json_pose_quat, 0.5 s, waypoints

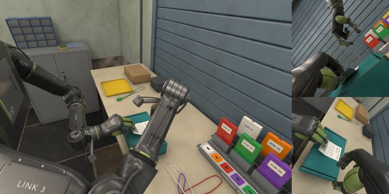R 529 -137 165, -3 -14 -99, 21 97 -14, 36, tips 15 21 125, 23 72 125, 6 73 125, -10 40 66, -21 39 59. L 458 -31 94, 83 11 -55, -56 11 -82, 0, tips 15 -43 123, 23 -55 124, 6 -53 125, -10 -43 56, -22 -42 51. Base. Camera 298 -510 592, 36 76 -55, 91 -42 2
{"right": {"position": [0.529, -0.137, 0.165], "rotation": [0.009, -0.107, -0.992, 0.072], "gripper": 0.036, "thumb": [0.015, 0.021, 0.125], "index": [0.023, 0.072, 0.125], "middle": [0.006, 0.073, 0.125], "ring": [-0.010, 0.040, 0.066], "little": [-0.021, 0.039, 0.059]}, "left": {"position": [0.458, -0.031, 0.094], "rotation": [0.383, -0.608, 0.638, -0.277], "gripper": 0.000, "thumb": [0.015, -0.043, 0.123], "index": [0.023, -0.055, 0.124], "middle": [0.006, -0.053, 0.125], "ring": [-0.010, -0.043, 0.056], "little": [-0.022, -0.042, 0.051]}, "base": [0.000, 0.000, 0.000]}

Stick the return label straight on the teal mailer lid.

{"right": {"position": [0.522, -0.095, 0.140], "rotation": [0.008, -0.107, -0.992, 0.072], "gripper": 0.037, "index": [0.023, 0.073, 0.125], "ring": [-0.010, 0.041, 0.065], "little": [-0.021, 0.040, 0.060]}, "left": {"position": [0.458, -0.028, 0.095], "rotation": [0.378, -0.602, 0.645, -0.283], "thumb": [0.014, -0.052, 0.120], "index": [0.022, -0.049, 0.122], "middle": [0.005, -0.047, 0.122], "ring": [-0.011, -0.043, 0.056]}}
